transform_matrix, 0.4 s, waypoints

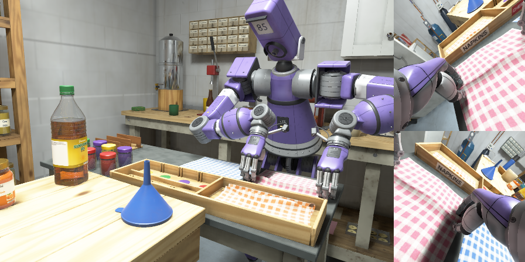R 428 30 14, 0 0 -100, 100 4 0, 24, tips 16 28 123, 21 66 125, 4 67 124, -12 64 122. L 431 249 15, 0 0 -100, -100 2 0, 18, tips 16 -32 123, 21 -62 124, 4 -68 125, -13 -63 122. Base. Camera 1295 364 333, -82 -54 -18, -55 83 3
right matrix: -0.045 0.999 -0.002 0.428 0.999 0.045 -0.002 0.030 -0.002 -0.002 -1.000 0.014; gripper: 0.024; thumb: 0.016 0.028 0.123; index: 0.021 0.066 0.125; middle: 0.004 0.067 0.124; ring: -0.012 0.064 0.122
left matrix: -0.023 -1.000 0.001 0.431 -1.000 0.023 0.001 0.249 -0.001 -0.001 -1.000 0.015; gripper: 0.018; thumb: 0.016 -0.032 0.123; index: 0.021 -0.062 0.124; middle: 0.004 -0.068 0.125; ring: -0.013 -0.063 0.122
base: 0.000 0.000 0.000

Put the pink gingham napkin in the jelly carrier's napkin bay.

right matrix: -0.046 0.999 -0.005 0.425 0.999 0.046 -0.003 0.030 -0.003 -0.005 -1.000 0.013; gripper: 0.017; thumb: 0.016 0.031 0.123; index: 0.021 0.062 0.124; middle: 0.004 0.063 0.124; ring: -0.012 0.060 0.122
left matrix: -0.022 -1.000 -0.001 0.428 -1.000 0.022 0.000 0.250 0.000 0.001 -1.000 0.013; gripper: 0.020; thumb: 0.015 -0.028 0.123; index: 0.021 -0.065 0.125; middle: 0.004 -0.067 0.125; ring: -0.013 -0.064 0.122
